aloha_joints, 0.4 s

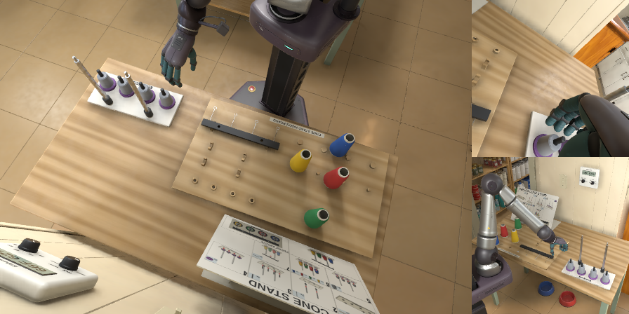R joints -19 20 -45 127 87 28 -102, 459 -88 164, 0 -1 -100, 100 9 0, 57, tips 15 11 125, 21 82 126, 4 83 126, -12 84 122, -28 86 109. Torso joints 754. Base. Camera 764 361 871, -27 -20 -94, -65 76 2
[-0.326, 0.353, -0.779, 2.213, 1.515, 0.489, -1.780, 0.59, 0.015, 0.011, 0.125, 0.021, 0.082, 0.126, 0.004, 0.083, 0.126, -0.012, 0.084, 0.122, -0.028, 0.086, 0.109, 0.754, 0.000, 0.000, 0.000]

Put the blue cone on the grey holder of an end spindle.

[-0.541, 0.151, -0.642, 2.392, 1.536, 0.302, -1.806, 0.59, 0.015, 0.011, 0.125, 0.021, 0.083, 0.126, 0.004, 0.083, 0.126, -0.012, 0.084, 0.122, -0.028, 0.086, 0.109, 0.754, 0.000, 0.000, 0.000]
